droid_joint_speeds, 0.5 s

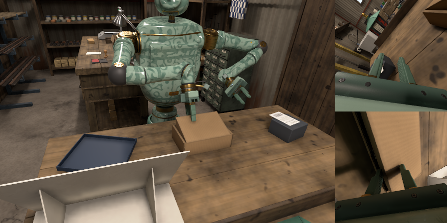R joints 87 22 -91 114 88 -111 40, 482 -48 105, 43 -2 -90, 90 -4 43, 40. L joints 86 73 -127 143 -11 -88 74, 444 270 137, 97 -6 -25, -25 -44 -86, 33. Torso joints 288. Base. Camera 1201 -440 583, -82 31 -48, 35 94 2

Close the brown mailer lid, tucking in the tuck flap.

[-0.03, -0.01, 0.07, -0.19, 0.38, 0.07, -0.24, 0.44, -0.10, 0.45, 0.19, -0.14, -0.35, 0.69, -0.58, 0.70, 0.002, 0.000, 0.000, 0.000]
